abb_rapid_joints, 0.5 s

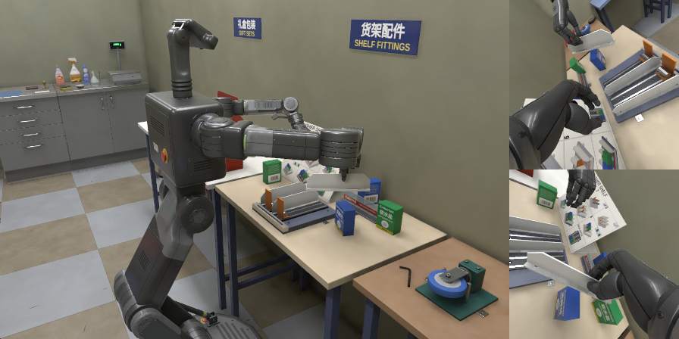R joints 93 53 -104 98 93 -38 -5, 520 -185 210, 5 5 -100, 67 74 7, 0, tips 15 39 124, 24 51 125, 6 52 125, -10 43 56, -22 42 51. L joints 76 31 -75 66 107 -70 -59, 549 116 194, 0 0 -100, -5 100 0, 20, tips 15 -29 124, 24 -64 126, 6 -64 125, -10 -40 66, -22 -39 60. Torso joints 374. Base. Camera -423 -1198 786, 45 81 -37, 87 -49 -2
T_ROB_R: MoveAbsJ [92.7,53.0,-103.6,97.6,93.2,-37.6,-5.1], vmax, fine, tool0;
T_ROB_R: g_MoveTo 0.0;
T_ROB_R: Set_thumb [14.8,38.5,123.7];
T_ROB_R: Set_index [24.0,50.6,125.3];
T_ROB_R: Set_middle [6.2,52.0,124.5];
T_ROB_R: Set_ring [-10.5,43.3,55.7];
T_ROB_R: Set_little [-21.9,41.6,50.7];
T_ROB_L: MoveAbsJ [75.6,30.6,-75.1,66.2,106.5,-70.3,-58.7], vmax, fine, tool0;
T_ROB_L: g_MoveTo 19.8;
T_ROB_L: Set_thumb [14.7,-29.5,124.1];
T_ROB_L: Set_index [24.0,-64.1,125.7];
T_ROB_L: Set_middle [6.0,-64.4,125.5];
T_ROB_L: Set_ring [-10.0,-40.2,66.0];
T_ROB_L: Set_little [-21.6,-38.8,59.7];
Set_torso [373.6];
Set_base [0.0,0.0,0.0];

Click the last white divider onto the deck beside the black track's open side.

T_ROB_R: MoveAbsJ [80.7,42.4,-94.1,88.5,113.5,-48.3,-48.8], vmax, fine, tool0;
T_ROB_R: g_MoveTo 0.5;
T_ROB_R: Set_thumb [17.2,53.8,117.7];
T_ROB_R: Set_index [21.1,42.4,121.2];
T_ROB_R: Set_middle [5.2,46.0,121.5];
T_ROB_R: Set_ring [-10.7,43.7,55.4];
T_ROB_R: Set_little [-21.5,41.5,50.7];
T_ROB_L: MoveAbsJ [75.4,30.6,-75.1,66.2,106.5,-70.1,-58.8], vmax, fine, tool0;
T_ROB_L: Set_index [24.0,-64.1,125.6];
T_ROB_L: Set_middle [6.0,-64.5,125.5];
T_ROB_L: Set_ring [-10.1,-40.1,65.4];
T_ROB_L: Set_little [-21.0,-38.9,59.1];
Set_torso [375.6];
